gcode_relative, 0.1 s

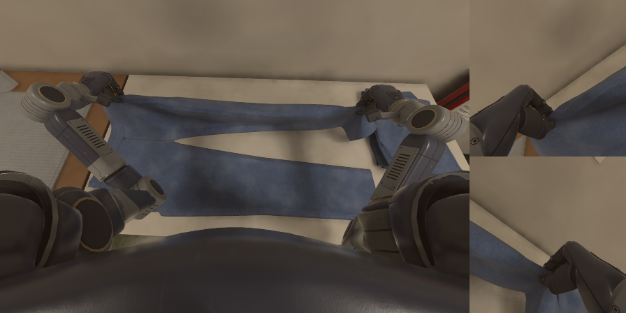R 481 -418 984, 32 -2 -95, 95 -4 32, 0, tips 16 33 125, 21 48 125, 4 47 125, -13 47 122, -28 49 109. L 529 393 988, 31 -2 -95, -95 5 -31, 1, tips 15 -32 124, 21 -48 125, 5 -48 126, -12 -47 122, -28 -49 109. Base. Head 0 66. Camera 93 0 1459, 40 0 -91, 0 -100 0

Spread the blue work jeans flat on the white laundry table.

T1 G91 G1 X-10.2 Y0.5 Z2.4 A-0.2 B-1.1 C0.0 S0.0
T2 G91 G1 X-8.9 Y0.3 Z3.3 A0.0 B-1.3 C-0.1 S0.0
